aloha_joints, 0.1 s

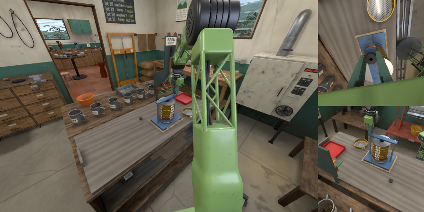R joints 7 28 94 0 58 -131, 837 -101 256, 0 0 -100, -83 -55 0, 27. Torso joints 619. Base. Head -10 33. Camera 28 179 681, 83 -15 -54, -18 -98 0
[0.130, 0.496, 1.638, 0.001, 1.005, -2.284, 0.26, 0.619, 0.000, 0.000, 0.000, -0.176, 0.576]

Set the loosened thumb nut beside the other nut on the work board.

[0.130, 0.493, 1.632, 0.001, 1.014, -2.282, 0.00, 0.619, 0.000, 0.000, 0.000, -0.177, 0.576]
